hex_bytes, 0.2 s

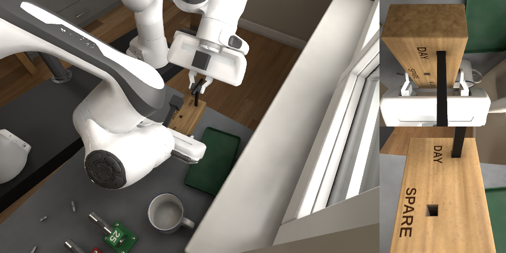R -33 506 304, 33 68 65, 89 0 -45, 70. L 25 413 388, -31 72 -62, 89 0 -46, 9. Camera 619, 1 84 54, 100 -1 0

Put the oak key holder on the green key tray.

80080080080080080040182C7FB81A800800800FFF
